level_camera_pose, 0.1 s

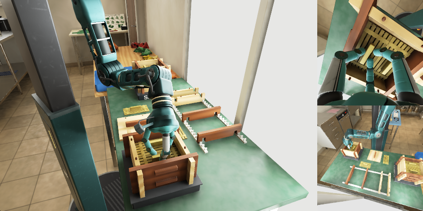R -5 437 448, -8 98 -15, -27 13 95, 23, tips 0 -23 153, 16 9 152, -16 9 152. Base. Camera 562, -1 50 86, 100 2 0
R499609362492598485473513595023t500500500i500500500m500500500 B500500500

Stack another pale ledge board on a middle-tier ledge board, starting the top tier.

R499606362492598485473513595023i500499500m500499500
